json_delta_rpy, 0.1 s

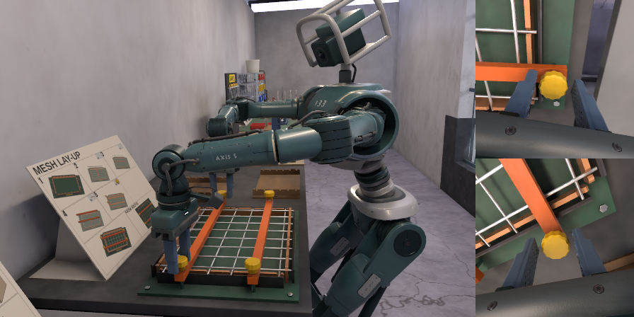R 429 37 65, 0 0 -100, 90 -43 0, 43. L 518 472 65, 1 -1 -100, 37 93 0, 43. Base. Camera 411 1190 436, -3 -97 -22, -100 4 -5

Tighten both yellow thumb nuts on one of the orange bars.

{"right": {"grip": 0.02}, "left": {"grip": 0.02}}
